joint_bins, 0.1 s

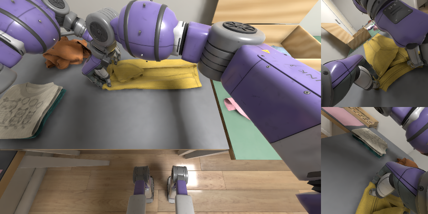R joints 116 -5 -86 72 88 -59 -16, 476 227 17, 0 -6 -100, 0 100 -6, 8, tips 15 34 125, 21 57 126, 4 57 126, -12 56 122. L joints 111 40 -73 53 118 -82 -81, 615 223 18, 0 -7 -100, -1 100 -7, 7, tips 15 -35 125, 21 -57 126, 4 -57 125, -13 -56 122. Torso joints 279. Base. Head 0 62. Camera 187 0 362, 47 0 -88, 0 -100 0

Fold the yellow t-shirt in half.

128 129 128 129 128 128 128 0 128 130 128 128 126 127 128 127 128 128 127 128 128 128 128 128 128 128 129 1 128 127 128 128 130 128 128 129 128 128 129 128 128 128 128 128 128 128
